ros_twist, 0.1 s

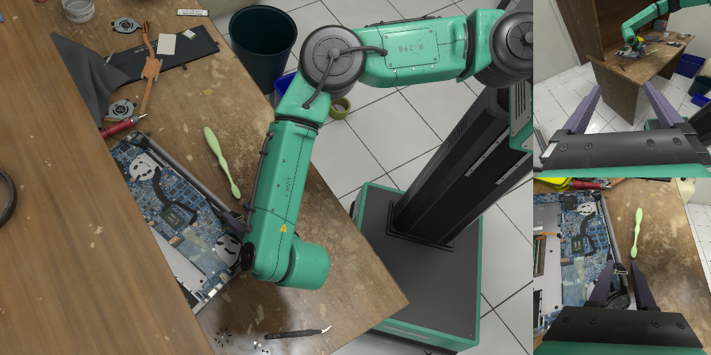R 265 -521 45, -54 -52 -67, -69 72 0, 31. L 457 86 254, -4 -94 -34, -100 3 6, 80. Camera 645 -463 878, -49 -3 -87, -24 97 10

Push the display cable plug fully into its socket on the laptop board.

right_twist: {linear: {x: -0.005, y: -0.002, z: -0.021}, angular: {x: -0.13, y: 0.01, z: -0.05}}
right_gripper: {position: 0.031}
left_twist: {linear: {x: 0.000, y: 0.000, z: 0.000}, angular: {x: 0.00, y: 0.00, z: 0.00}}
left_gripper: {position: 0.080}
